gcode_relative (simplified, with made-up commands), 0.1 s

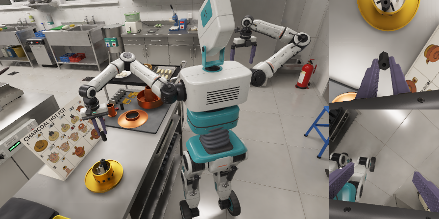R 300 -310 329, 0 0 -100, 0 -100 0, 128. L 65 628 172, 1 -1 -100, -7 100 -1, 22. Base. Camera -816 411 859, 81 -13 -57, -21 -97 -8

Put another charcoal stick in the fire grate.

T2 G91 G1 X-27.0 Y6.8 Z-0.7 A0.0 B0.0 C0.0 S0.0
